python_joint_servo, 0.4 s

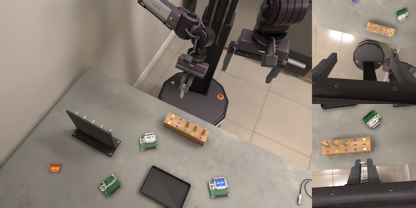R joints 19 28 -66 108 1 -83 75, 434 -44 183, 49 -8 -87, -15 -99 0, 12. L joints 122 26 -117 95 -76 27 156, 504 122 446, 0 0 -100, 0 -100 0, 110. Torso joints 935. Base. Camera 968 9 962, -48 -15 -87, -33 94 2
right.servo_j([0.336, 0.492, -1.145, 1.889, 0.026, -1.441, 1.301])
right.gripper.move(0.012)
left.servo_j([2.132, 0.452, -2.037, 1.663, -1.325, 0.476, 2.722])
left.gripper.move(0.110)
torso.move(0.935)
base.move(0.000, 0.000, 0.000)

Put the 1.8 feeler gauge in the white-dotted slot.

right.servo_j([0.330, 0.468, -1.106, 1.830, 0.012, -1.401, 1.275])
right.gripper.move(0.000)
left.servo_j([2.132, 0.452, -2.038, 1.662, -1.325, 0.477, 2.721])
